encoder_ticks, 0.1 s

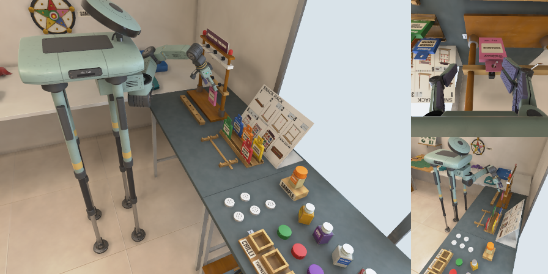R joints -67 99 56 129 88 97 116, 655 9 1035, 51 0 -86, 0 100 0, 90. Torso joints 616. Base. Camera -60 -1222 1772, 39 68 -62, 90 -44 9
1284,3179,2682,3519,3055,3152,3370,90,616,0,0,2048

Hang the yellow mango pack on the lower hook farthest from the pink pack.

1357,3221,2681,3513,3036,3155,3292,90,616,0,0,2048
